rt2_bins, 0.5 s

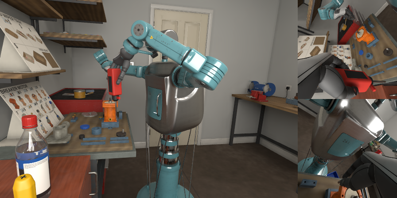R 343 -144 244, 0 0 -100, -71 70 0, 0, tips 15 39 125, 16 55 126, 7 45 64. L 458 270 325, 35 9 -93, -23 97 0, 36, tips 16 -21 124, 22 -72 125, 5 -72 126. Base. Camera 644 979 392, -43 -88 -19, -90 43 3

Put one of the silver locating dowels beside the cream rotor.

0 165 207 116 127 128 127 254 128 128 128 128 128 128 128 128 128 128 128 128 128 128 128 198 128 128 128 128 128 128 128 128 128 128 128 128
